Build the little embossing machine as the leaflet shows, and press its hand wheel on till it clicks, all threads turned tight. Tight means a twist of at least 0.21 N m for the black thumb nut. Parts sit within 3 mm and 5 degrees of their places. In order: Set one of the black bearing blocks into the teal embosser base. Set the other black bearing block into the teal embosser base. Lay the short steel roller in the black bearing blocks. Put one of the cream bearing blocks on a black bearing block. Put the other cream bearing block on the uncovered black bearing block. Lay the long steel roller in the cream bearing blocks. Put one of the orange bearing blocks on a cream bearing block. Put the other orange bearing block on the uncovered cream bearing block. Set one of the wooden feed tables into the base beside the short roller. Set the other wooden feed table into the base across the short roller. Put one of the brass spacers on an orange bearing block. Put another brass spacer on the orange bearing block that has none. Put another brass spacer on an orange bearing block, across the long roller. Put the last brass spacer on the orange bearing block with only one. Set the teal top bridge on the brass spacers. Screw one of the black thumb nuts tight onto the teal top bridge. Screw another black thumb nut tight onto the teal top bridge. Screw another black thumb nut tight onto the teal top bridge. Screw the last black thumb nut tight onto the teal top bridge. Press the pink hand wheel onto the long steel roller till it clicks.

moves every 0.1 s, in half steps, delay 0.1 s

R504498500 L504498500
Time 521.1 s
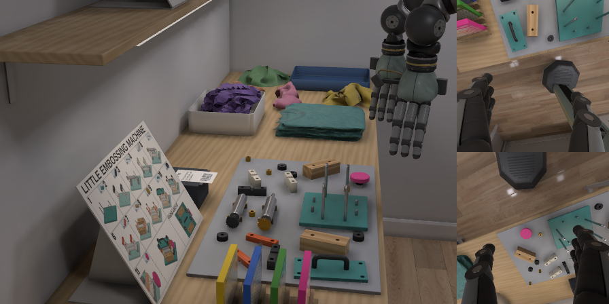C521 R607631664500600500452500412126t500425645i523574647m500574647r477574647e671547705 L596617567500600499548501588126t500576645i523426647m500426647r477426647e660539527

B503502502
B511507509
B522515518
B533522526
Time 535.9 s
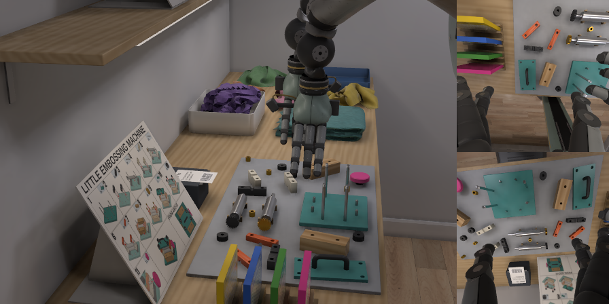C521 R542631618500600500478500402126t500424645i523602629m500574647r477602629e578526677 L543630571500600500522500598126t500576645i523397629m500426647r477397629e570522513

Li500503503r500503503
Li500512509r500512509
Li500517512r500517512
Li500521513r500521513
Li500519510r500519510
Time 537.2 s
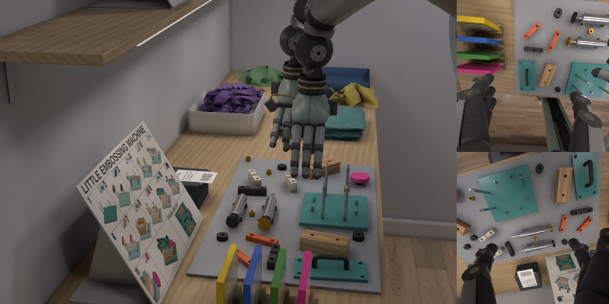C521 R539637624500600497460498408119t500431645i523603629m500567647r477603629e577530681 L541630571500600500519500598125t500572645i523430647m500430647r477430647e570522513

R466572574492564500500t500509500m500490500 L448534516500454500500t500490500i500510500m500511500r500510500e461558516
R468574571491564498500t500507499m500496499 L450552516500448502500t500491500i500510500m500511500r500510500e461570516
R468574573491566496500t500506499m500496499 L462564511500446502500t500493500i500511500m500511500r500511500e465570517
R467570569493564496500t500498500i500499501m500495500r500499501 L475562508502444501500t500494500i500511500m500511500r500511500e474554519
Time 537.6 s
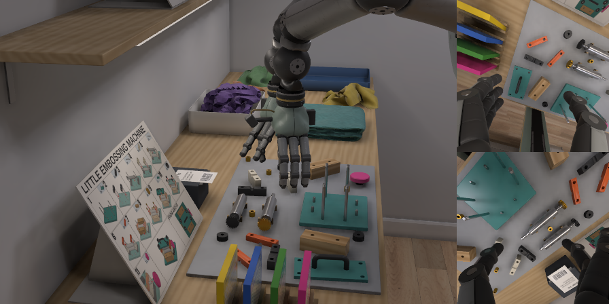C521 R531654640500600492422495438099t500440645i523603629m500557647r477603629e575544694 L531639574500600500484500599101t500561646i523442647m500443647r477442647e562533516

R467568569493564496500t500509502i500496503m500477501r500496503 L485558506502438501500t500494500i500511500m500511500r500511500e481540515
R469570571493564496500t500498500i500499500m500499500r500499500 L489562505500430502500t500493500i500511500m500511500r500511500
R469568569493560496500t500502499i500501499r500501499 L491568506500428502500t500492499i500511500m500511500r500511500
R473558560493552496500m500511499 L491576506500430502500t500491499i500511500m500512500r500511500
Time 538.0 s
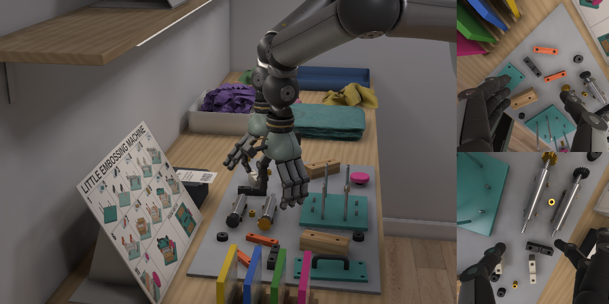C521 R523669655499599487402497482086t500443646i523600631m500547647r477600631e577558703 L526653575501600500439500579081t500555646i523456647m500456647r477456647e558543519

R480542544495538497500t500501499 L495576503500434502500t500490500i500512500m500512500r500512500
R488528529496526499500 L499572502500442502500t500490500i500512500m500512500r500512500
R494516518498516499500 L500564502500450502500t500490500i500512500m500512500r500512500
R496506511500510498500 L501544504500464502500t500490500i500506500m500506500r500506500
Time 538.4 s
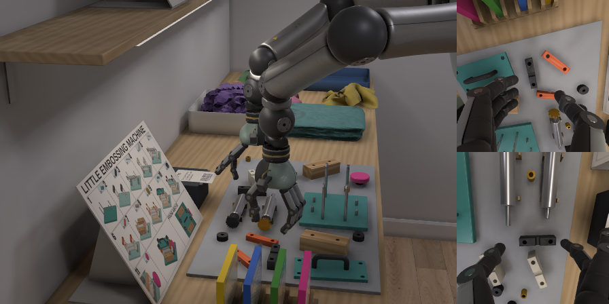C521 R519678664498599483400500509094t500443645i523603629m500555647r477603629e579569706 L525670575500600500410500543057t500545645i523469647m500470647r477469647e555555522

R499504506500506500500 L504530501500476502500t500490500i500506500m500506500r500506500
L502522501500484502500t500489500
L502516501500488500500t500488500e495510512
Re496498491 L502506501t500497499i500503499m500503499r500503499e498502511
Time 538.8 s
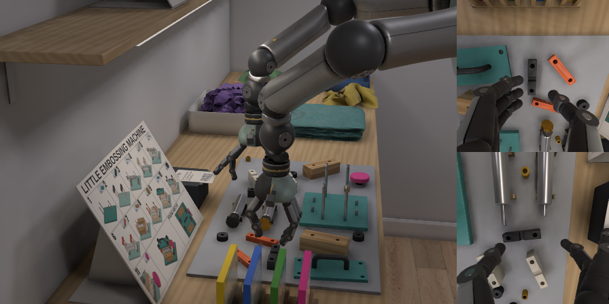C521 R518679664497599483401500513094t500443645i523604628m500555646r477603629e579570706 L525677575500600500403500526039t500534645i523476647m500476647r477476647e554561524

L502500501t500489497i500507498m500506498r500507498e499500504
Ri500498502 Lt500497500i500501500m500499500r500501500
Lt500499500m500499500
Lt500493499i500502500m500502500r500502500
